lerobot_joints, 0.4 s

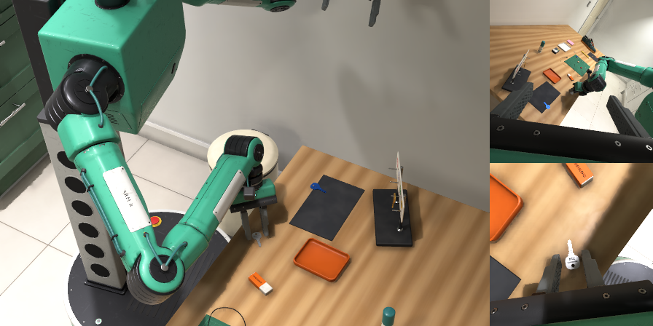R joints 53 38 -80 126 -138 113 135, 441 -186 18, 22 -33 -92, -83 -56 0, 31. L joints 39 49 -8 108 -60 80 -17, 538 250 367, 10 -95 -30, -91 -21 36, 110. Torso joints 660. Camera 890 -1313 1473, -27 65 -71, 94 33 -5
{"right_j1.pos": 52.6, "right_j2.pos": 38.4, "right_j3.pos": -79.5, "right_j4.pos": 126.0, "right_j5.pos": -138.1, "right_j6.pos": 112.9, "right_j7.pos": 135.4, "right_grip.pos": 28, "left_j1.pos": 39.4, "left_j2.pos": 49.0, "left_j3.pos": -8.0, "left_j4.pos": 107.8, "left_j5.pos": -60.1, "left_j6.pos": 80.3, "left_j7.pos": -17.3, "left_grip.pos": 100, "t1.pos": 659.7}

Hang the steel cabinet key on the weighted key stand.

{"right_j1.pos": 55.4, "right_j2.pos": 38.8, "right_j3.pos": -83.6, "right_j4.pos": 125.6, "right_j5.pos": -136.8, "right_j6.pos": 110.4, "right_j7.pos": 137.5, "right_grip.pos": 28, "left_j1.pos": 39.2, "left_j2.pos": 48.9, "left_j3.pos": -8.0, "left_j4.pos": 107.8, "left_j5.pos": -60.1, "left_j6.pos": 80.2, "left_j7.pos": -17.5, "left_grip.pos": 100, "t1.pos": 660.9}
